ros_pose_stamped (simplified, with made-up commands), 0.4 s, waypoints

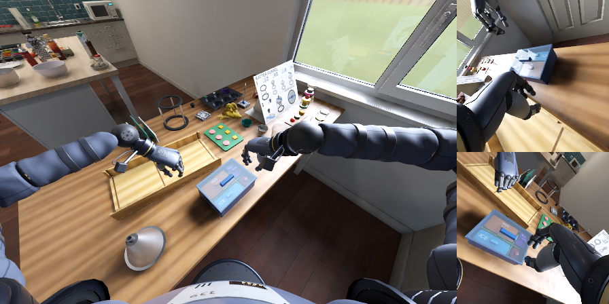R 445 -87 211, 1 1 -100, 73 68 2, 24, tips 15 27 124, 24 67 126, 7 66 125, -10 40 66, -21 39 59. L 459 211 126, 0 0 -100, 0 100 0, 10, tips 15 -29 124, 15 -65 125, 7 -43 74, -10 -40 66, -21 -39 59. Base. Head 0 49. Camera 128 0 638, 66 0 -75, 0 -100 0
right_pose: {position: {x: 0.4451, y: -0.0865, z: 0.2112}, orientation: {x: 0.400, y: 0.917, z: 0.007, w: 0.004}}
right_gripper: {position: 0.0243}
right_thumb: {thumb_x: 0.0147, thumb_y: 0.0269, thumb_z: 0.1243}
right_index: {index_x: 0.0239, index_y: 0.0666, index_z: 0.1256}
right_middle: {middle_x: 0.0068, middle_y: 0.0660, middle_z: 0.1253}
right_ring: {ring_x: -0.0096, ring_y: 0.0402, ring_z: 0.0656}
right_little: {little_x: -0.0214, little_y: 0.0390, little_z: 0.0593}
left_pose: {position: {x: 0.4590, y: 0.2107, z: 0.1257}, orientation: {x: -0.001, y: -1.000, z: 0.002, w: 0.002}}
left_gripper: {position: 0.0101}
left_thumb: {thumb_x: 0.0146, thumb_y: -0.0288, thumb_z: 0.1242}
left_index: {index_x: 0.0150, index_y: -0.0647, index_z: 0.1254}
left_middle: {middle_x: 0.0067, middle_y: -0.0432, middle_z: 0.0736}
left_ring: {ring_x: -0.0098, ring_y: -0.0404, ring_z: 0.0657}
left_little: {little_x: -0.0210, little_y: -0.0395, little_z: 0.0592}
base: {forward: 0.0000, left: 0.0000, turn_left: 0.000}
head: {pan: -0.002, tilt: 0.849}

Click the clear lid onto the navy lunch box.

right_pose: {position: {x: 0.4428, y: -0.1031, z: 0.2240}, orientation: {x: 0.399, y: 0.917, z: 0.005, w: 0.002}}
right_thumb: {thumb_x: 0.0146, thumb_y: 0.0270, thumb_z: 0.1243}
right_index: {index_x: 0.0239, index_y: 0.0668, index_z: 0.1256}
right_middle: {middle_x: 0.0067, middle_y: 0.0653, middle_z: 0.1250}
right_ring: {ring_x: -0.0097, ring_y: 0.0402, ring_z: 0.0652}
right_little: {little_x: -0.0212, little_y: 0.0390, little_z: 0.0594}
left_pose: {position: {x: 0.4590, y: 0.2107, z: 0.1252}, orientation: {x: -0.002, y: -1.000, z: 0.002, w: 0.002}}
left_gripper: {position: 0.0105}
left_thumb: {thumb_x: 0.0147, thumb_y: -0.0286, thumb_z: 0.1242}
left_index: {index_x: 0.0145, index_y: -0.0651, index_z: 0.1253}
left_middle: {middle_x: 0.0066, middle_y: -0.0432, middle_z: 0.0738}
left_ring: {ring_x: -0.0098, ring_y: -0.0404, ring_z: 0.0653}
left_little: {little_x: -0.0207, little_y: -0.0395, little_z: 0.0593}
